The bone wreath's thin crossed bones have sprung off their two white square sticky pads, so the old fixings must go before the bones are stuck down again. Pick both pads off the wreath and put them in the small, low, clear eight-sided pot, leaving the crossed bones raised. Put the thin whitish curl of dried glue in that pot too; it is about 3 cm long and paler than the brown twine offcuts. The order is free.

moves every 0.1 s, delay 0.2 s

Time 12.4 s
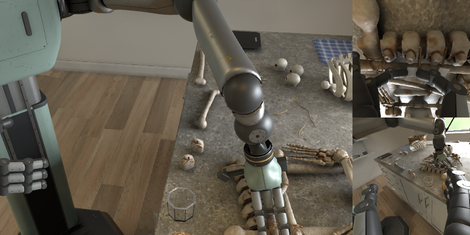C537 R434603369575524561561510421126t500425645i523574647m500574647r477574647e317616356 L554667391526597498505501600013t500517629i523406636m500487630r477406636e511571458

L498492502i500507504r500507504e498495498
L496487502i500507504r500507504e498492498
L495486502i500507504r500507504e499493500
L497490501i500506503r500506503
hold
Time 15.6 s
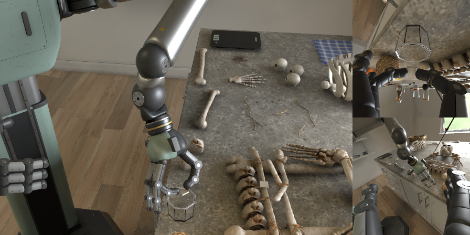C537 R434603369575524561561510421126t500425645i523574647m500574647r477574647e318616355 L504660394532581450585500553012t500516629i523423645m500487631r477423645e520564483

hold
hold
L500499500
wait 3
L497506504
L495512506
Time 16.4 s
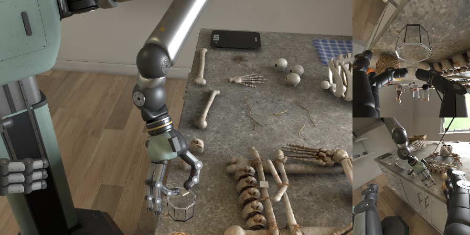C537 R434603369575524561561510421126t500425645i523574647m500574647r477574647e317616355 L504660393531581450584500553012t500516629i523423645m500487631r477423645e520564483

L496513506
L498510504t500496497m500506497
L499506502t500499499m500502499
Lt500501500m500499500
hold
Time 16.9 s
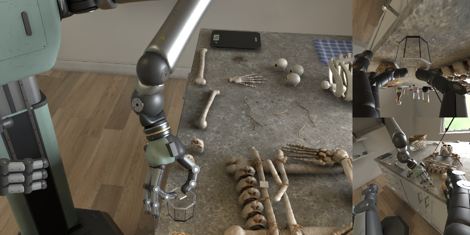C537 R434603369575524561561510421126t500425645i523574647m500574647r477574647e317616355 L502665395531581450584500553012t500516629i523423645m500486631r477423645e520567482

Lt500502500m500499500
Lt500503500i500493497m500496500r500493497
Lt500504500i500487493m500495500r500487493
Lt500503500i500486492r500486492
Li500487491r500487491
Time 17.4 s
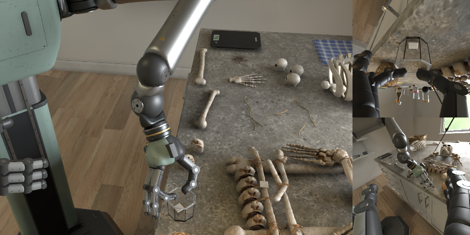C537 R434603369575524561561510421126t500425645i523574647m500574647r477574647e317616355 L502666395531581450584500553017t500519629i523419644m500484631r477419644e520567482

Li500489492r500489492
Li500492494r500492494
hold
Li500497498r500497498
Li500497498r500497498
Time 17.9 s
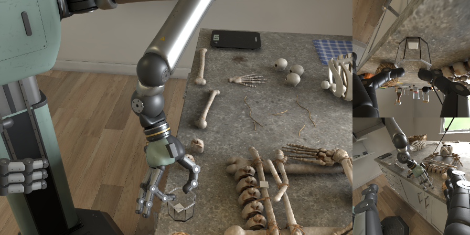C537 R434603369575524561561510421126t500425645i523574647m500574647r477574647e317616355 L502665395531581450584500553022t500521629i523402632m500481631r477402632e520567482

Li500497498r500497498
L499498501
L499493502i500499499r500499499
L499487502
L500477503501501499500e498485503
L501470505503504497500e498479508
L509469506507512493500e497478510
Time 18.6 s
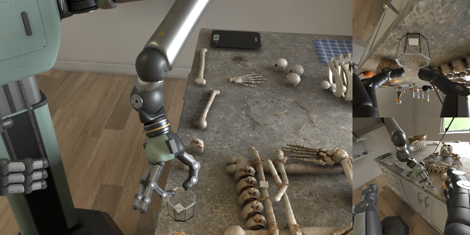C537 R434603369575524561561510421126t500425645i523574647m500574647r477574647e317616355 L502662395531581450585500553023t500521629i523398629m500481631r477398629e520566483

L519474507513521487500
L528481507518530482500e499490511
L534487508521536478500e501498512
L536491508522539477500
L537493508523541478500e501500508
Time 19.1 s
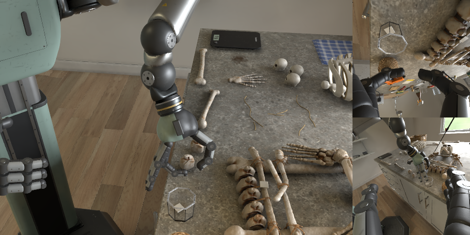C537 R434603369575524561561510421126t500425645i523574647m500574647r477574647e317616355 L511649398533584456595472516023t500521629i523398629m500481631r477398629e519556489

L537496509525541481500e501501504
L535499509526540484500e499498495
L533500507527539488500e499500489
L532501506528538493500
L531504506528536497500
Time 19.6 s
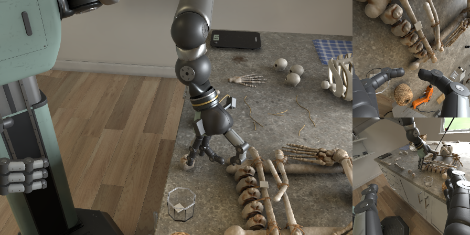C537 R434603369575524561561510421126t500425645i523574647m500574647r477574647e317616355 L532647403535589470560454435023t500521629i523398629m500481631r477398629e520556493

L529507505527535499500
L524511505523529501500
L520514504519523501500
L515519503511514500500
L510523503504505500500e501520486
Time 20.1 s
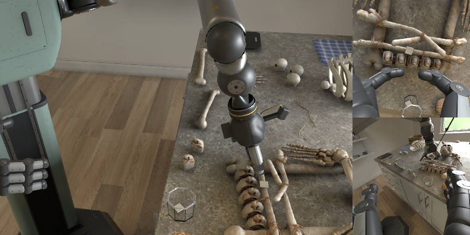C537 R434603369575524561561510421126t500425645i523574647m500574647r477574647e317616355 L547651405526596496506494400023t500521629i523398629m500481631r477398629e516554479

L506519503501501500500e502518492
L503512502e501512494
L501504501
hold
L499499500
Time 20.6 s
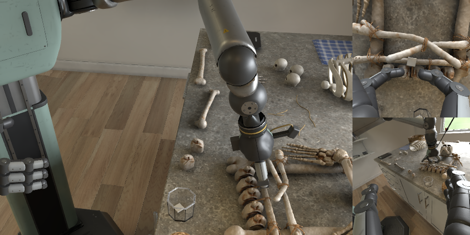C537 R434603369575524561561510421126t500425645i523574647m500574647r477574647e317616356 L552660406525597501497501400023t500521629i523398629m500481631r477398629e516560472

hold
L499500501
L501505501
L503511501
L503512500
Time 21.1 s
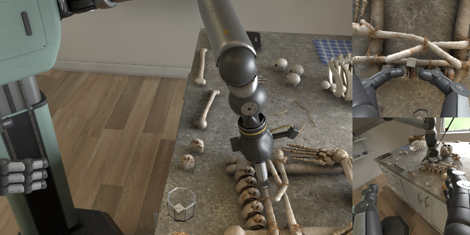C537 R434603369575524561561510421126t500425645i523574647m500574647r477574647e317616356 L552661406526597500497501400023t500521629i523398629m500481631r477398629e516561472

L502511501e501514495
L502508501e501513497
L501506502e500509496
L500503501e500506498
L500502501
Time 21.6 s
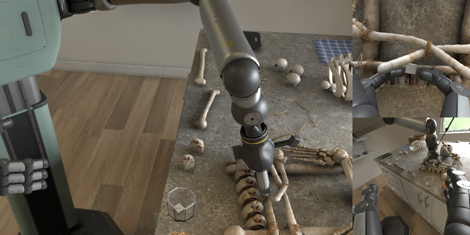C537 R434603369575524561561510421126t500425645i523574647m500574647r477574647e317616355 L554667406526597500497501400023t500521629i523398629m500481631r477398629e517566471

hold
hold
Lt500498500m500502499
Lt500495500m500506499
Lm500505500
Lt500496500m500505500
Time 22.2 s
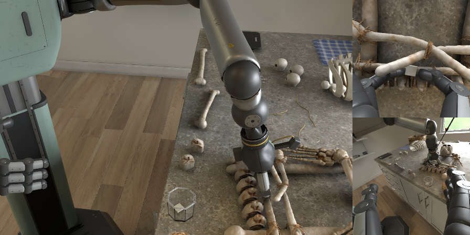C537 R434603369575524561561510421126t500425645i523574647m500574647r477574647e317616355 L554668406526597500497501400022t500521629i523398629m500481631r477398629e517567471

Lt500497500m500499500
Lt500501499m500502499
Lt500499498i500503502m500505497r500503502
Lt500498497i500506505m500508496r500506505
Lt500496498i500506505r500506505
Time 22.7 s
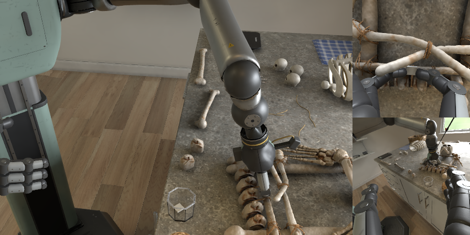C537 R434603369575524561561510421126t500425645i523574647m500574647r477574647e317616356 L554668406526597500497501400014t500517629i523398629m500485631r477398629e517567471

L499498501t500495498i500506505m500508497r500506505
Li500506505r500506505
L499497501i500507505r500507505
L498496501t500494497i500507504r500507504
L498494501i500507504m500508496r500507504
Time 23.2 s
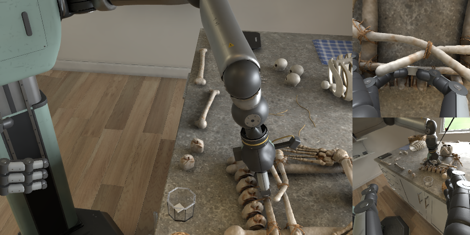C537 R434603369575524561561510421126t500425645i523574647m500574647r477574647e317616355 L554668406526597500497501400013t500517629i523405635m500487630r477405635e517567471

L497492501i500507504r500507504
L496489501i500507504r500507504
L496486501i500507504r500507504
L497489501i500507503r500507503
hold
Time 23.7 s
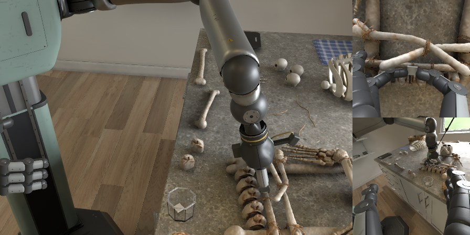C537 R434603369575524561561510421126t500425645i523574647m500574647r477574647e317616355 L553665406526597500497501400012t500517629i523416642m500487631r477416642e517565472

hold
hold
L498494501
L495487501500501499500
L487481500498504498500
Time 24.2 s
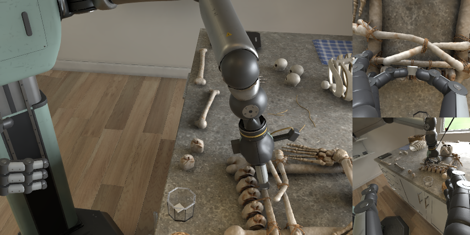C537 R434603369575524561561510421126t500425645i523574647m500574647r477574647e317616355 L552662406526597500497501400012t500517629i523423645m500487631r477423645e517564472

L479479500495507495500
L468486498490513491500
L457495496487520488500
L449501495488523488500
L446503493491523488500
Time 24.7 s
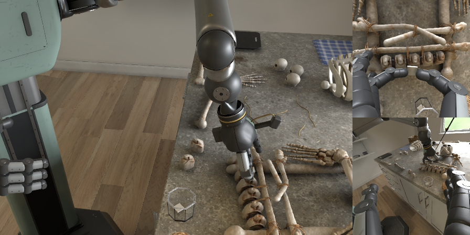C537 R434603369575524562561510421126t500425645i523574647m500574647r477574647e317616356 L541654404534593485481492402012t500517629i523423645m500487631r477423645e519559481

L444503491497522489500e498497490
L444503491502521490500e493493472
L448505491504518491500e490493463
L455508493504514492500
L470507496503509494500
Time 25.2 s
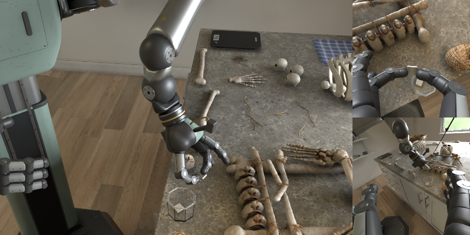C537 R434603369575524561561510421126t500425645i523574647m500574647r477574647e318616355 L512656400541583462442492419012t500517629i523423645m500487631r477423645e519558483

L485507499501505496500
L495505502
L499501502
hold
hold
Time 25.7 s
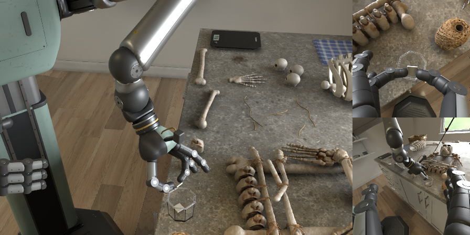C537 R434603369575524561561510421126t500425645i523574647m500574647r477574647e317616355 L501659398543581460432500427012t500517629i523423645m500487631r477423645e514559469

L505507496
L509514492
L507516494
L503513498t500496499m500507497
L500507501500500500500t500499499m500502499
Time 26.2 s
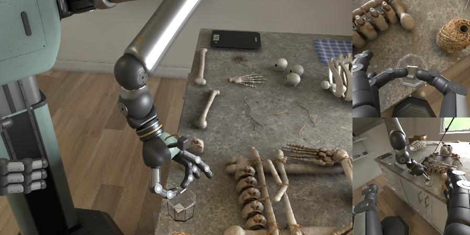C537 R434603369575524561561510421126t500425645i523574647m500574647r477574647e317616355 L503663396543581460432500427012t500517629i523423645m500487631r477423645e515561469

Lt500501500m500499500
hold
Lt500501500m500498500
Lt500503500i500493497m500496500r500493497
Lt500504500i500484492m500495500r500484492
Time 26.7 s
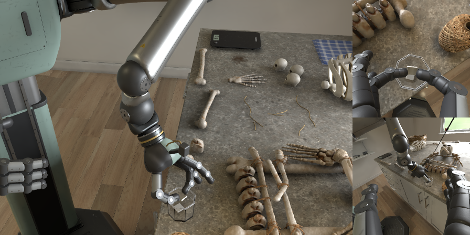C537 R434603369575524561561510421126t500425645i523574647m500574647r477574647e317616355 L504666395543581460432500427014t500518629i523423645m500486631r477423645e515563468

Lt500503500i500485492r500485492
Lt500501500i500487491r500487491
Li500489491r500489491
Li500491493r500491493
hold
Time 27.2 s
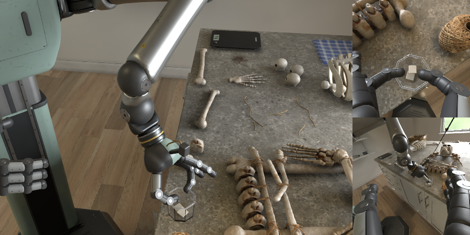C537 R434603369575524561561510421126t500425645i523574647m500574647r477574647e317616355 L504666395543581460432500427022t500521629i523406636m500481631r477406636e515563468

Li500497497r500497497
hold
Li500499499r500499499
Lt500498500m500502500
L499494502
L499488503t500498499i500501501m500504498r500501501
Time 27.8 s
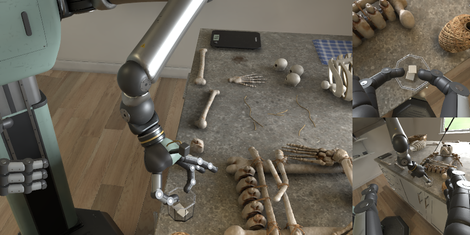C537 R434603369575524561561510421126t500425645i523574647m500574647r477574647e317616355 L504666395543581460432500427022t500521629i523398629m500481631r477398629e515563468

L503481507t500499500i500500501m500501500r500500501
L510478512
L523482520t500499499i500501501m500502499r500501501e512499539
L535490527500499501500t500499500i500499500m500501500r500499500e516511555
L544496531t500500501
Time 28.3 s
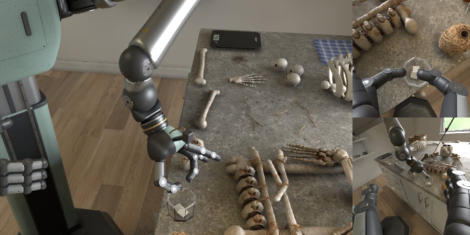C537 R434603369575524561561510421126t500425645i523574647m500574647r477574647e317616355 L507658399543581460432500427018t500519629i523397629m500484630r477397629e516559473

L547499533500498500500t500498499i500501501m500503499r500501501e509518562
L547499533500498498500t500499501i500501500m500501501r500501501e504519557
L545499532500497496500t500499500m500501500e500516548
L545500532501496495500t500497499i500501500m500503499r500501500
L545501532502496495500t500499500i500497497m500501500r500499499
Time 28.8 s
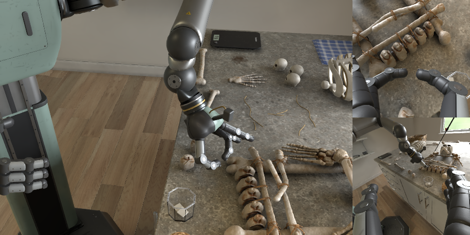C537 R435603369575524561561510421126t500425645i523574647m500574647r477574647e317616355 L531656415545581461434501425014t500518629i523400631m500486630r477399630e522567505

L545502532502496495500m500499501
L545501531503496497500i500493494
L544501531504496500500
L543501530505497503500i500496496
L544502530505498505500i500499499
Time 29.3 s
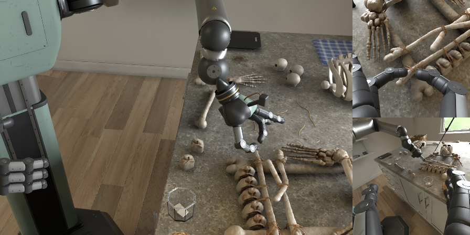C537 R434603369575524561561510421126t500425645i523574647m500574647r477574647e317616355 L557657432553579468440508420013t500516629i523400631m500486631r477397629e520573524

L545502531506498506500
L545502531506498508500
L545502531505499510500
L545504531505499511500
L544505529505500512500
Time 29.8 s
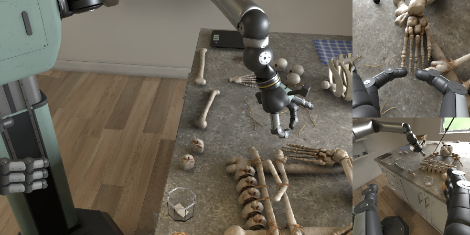C537 R435603369575524561561510421126t500425645i523574647m500574647r477574647e318616355 L582659448544587479442509419013t500516629i523397629m500486631r477397629e519574528

L540506527505500512500
L535508523504499510500
L524513515503499507500e507505453
L514517508
L506514504
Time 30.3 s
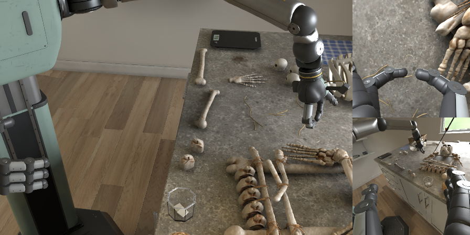C537 R435603369575524561561510421126t500425645i523574647m500574647r477574647e318616355 L603664462524596486440503420013t500516629i523397629m500486631r477397629e522574511

L501511502500499500500
L499505501
hold
hold
hold
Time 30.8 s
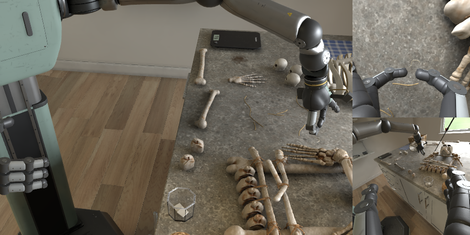C537 R435602369575524561561510421126t500425645i523574647m500574647r477574647e317616355 L606671463522597487441503419013t500516629i523397629m500486631r477397629e523578501

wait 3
L498498500
hold
hold
L498498501
hold
L499503500
L502513499
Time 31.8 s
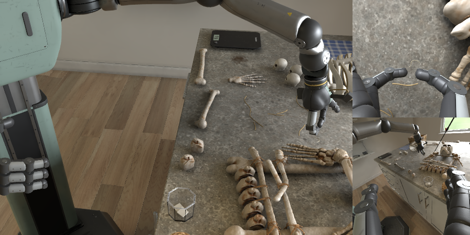C537 R435603369575524561561510421126t500425645i523574647m500574647r477574647e318616355 L606671463522597487441503419013t500516629i523397629m500486631r477397629e523578501

L503518498
L501515499
L499509500
L498504502
L498502501
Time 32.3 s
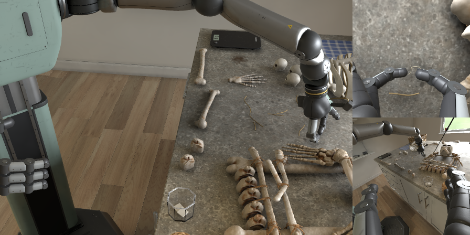C537 R435603369575524561561510421126t500425645i523574647m500574647r477574647e318616355 L608678462522597487441503419013t500516629i523397629m500486631r477397629e523582497

L498501501
L498501500
Lt500499500m500502500
Lt500496501m500505500
hold
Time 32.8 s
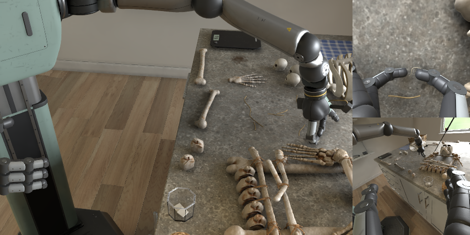C537 R434603369575524561561510421126t500425645i523574647m500574647r477574647e317616355 L607679462522597487441503419013t500516628i523397629m500486631r477397629e523584496

Lt500496501m500505500
Lt500496500m500505500
Lm500505500
Lt500496500m500504500
hold
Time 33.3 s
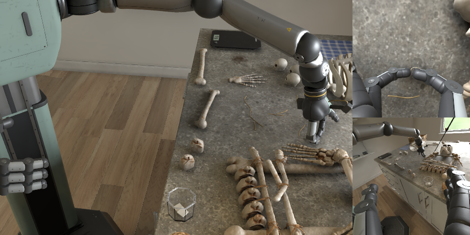C537 R434603369575524561561510421126t500425645i523574647m500574647r477574647e318616355 L607679462522597487441503419001t500511629i523397629m500492631r477397629e523584496

Lt500496500
Lt500499499m500503498
Lt500494496i500503503m500512492r500503503
Lt500489492i500506505m500520486r500506505
Lt500487491i500506505m500522483
L498499501i500506505r500507505
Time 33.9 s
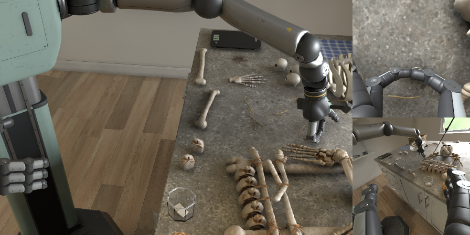C537 R435603369575524561561510421126t500425645i523574647m500574647r477574647e318616355 L607679462522597487441503419000t500509628i523398630m500495630r477398629e523584496

Li500506505m500522482r500506505
L498499500t500486490i500506505r500506505
L498498500i500506504r500506505
L498495500i500504503
L498493500i500503502m500523482r500506505
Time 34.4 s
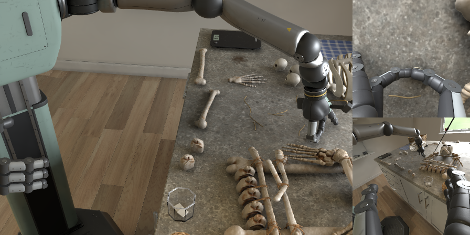C537 R435603369575524561561510421126t500425645i523574647m500574647r477574647e318616355 L608679463523597488441504419000t500509628i523408638m500495631r477400631e523584496

L498488500t500487491i500504502m500521484r500506505
L498484501t500491494i500502501m500517489r500507505
L498479501t500494496i500503502m500512492r500507505
L498478501i500504502m500512493
L498484500i500503502r500504502
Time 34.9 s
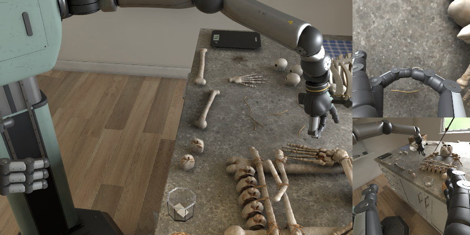C537 R435603369575524561561510421126t500425645i523574647m500574647r477574647e318616355 L608674462523597487441503419000t500509629i523413641m500496631r477409638e523581498

Li500501500r500501500
L498498500i500501500
Lt500493496i500501500r500503502
Li500503501r500506503
L498493500i500504502m500512492r500505503
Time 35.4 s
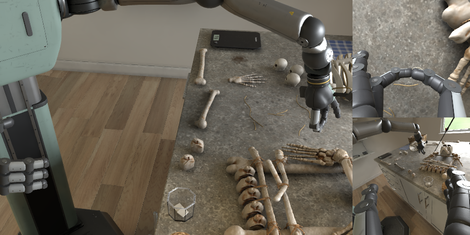C537 R435603369575524561561510421126t500425645i523574647m500574647r477574647e318616355 L607669462522597487441503419000t500509629i523417643m500496631r477413641e523577499

L496488500500500499500
L489484495499501497500i500504501r500502501
L480482489498502495500i500502501
L469484483497502492500r500501500e495494544
L462488478497502489500r500501500e493502545
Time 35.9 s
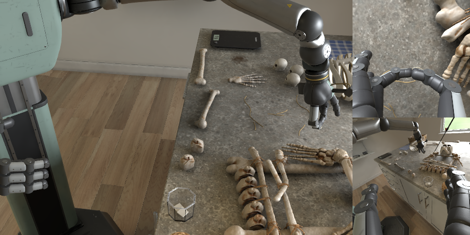C537 R435603369575524561561510421126t500425645i523574647m500574647r477574647e318616355 L605664461525596486440504420000t500509629i523422645m500496631r477418644e523574504

L458491475496503488500t500492495m500513491r500501500
L453491470496504488500t500493496i500501500m500512492r500503501
L452493470496504489500t500492495m500513491
L453493470495503490500t500493496m500512492
L453495472495503492500
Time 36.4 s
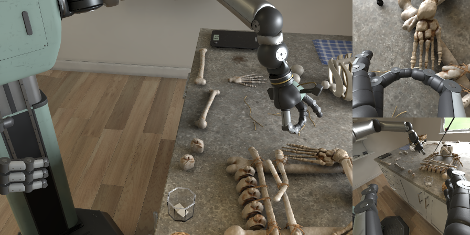C537 R435603369575524561561510421126t500425645i523574647m500574647r477574647e317616356 L584659447543588478438511422000t500509629i523423645m500496631r477421645e519574526

L452496471496504493500
L452496470496505494500
L452495470496505496500e505494483
L453495470497506500500
L454495470498507503500
